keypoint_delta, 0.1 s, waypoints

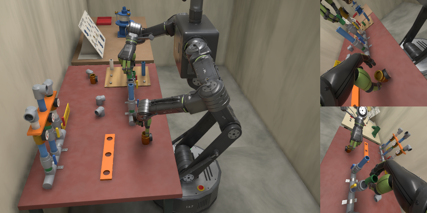R -147 680 1308, -1 100 -5, -34 -5 -94, 18, tips 16 32 124, 24 64 125, 6 65 125, -10 43 56, -22 42 51. L -52 837 1020, 1 100 1, 24 1 -97, 57, tips 15 -11 124, 23 -83 126, 6 -83 125, -10 -40 66, -21 -39 59. Base. Camera 1702, 1 57 82, 100 -2 0

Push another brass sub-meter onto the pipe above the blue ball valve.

R503508505496498486505500513t502522492i498488496m500489496r500500500l501500500 L502515499501500496499500504t500500500i500500500m500500500r500500500l500500500 B500500500
